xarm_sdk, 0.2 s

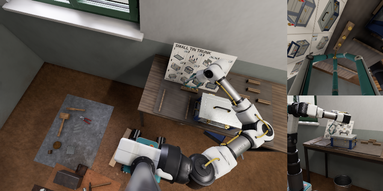R 566 -156 105, -3 38 -92, -100 5 5, 8, tips 0 -11 199, 8 5 199, -9 5 199. Base. Camera 43 7 1049, 34 11 -93, 29 -96 -1
arm.set_servo_cartesian([566.5, -155.6, 104.7, 176.9, 22.1, -93.9])
arm.set_gripper_position(37)
arm.move_thumb(0.0, -10.7, 198.7)
arm.move_index(8.5, 4.9, 198.8)
arm.move_middle(-8.6, 5.4, 198.9)
base.move(0.0, 0.0, 0.0)

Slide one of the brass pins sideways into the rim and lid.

arm.set_servo_cartesian([563.5, -166.9, 154.9, 174.6, 11.2, -95.0])
arm.set_gripper_position(0)
arm.move_thumb(0.0, -2.9, 196.2)
arm.move_index(-1.4, -1.4, 194.4)
arm.move_middle(1.7, -0.7, 194.5)
base.move(0.0, 0.1, 0.0)
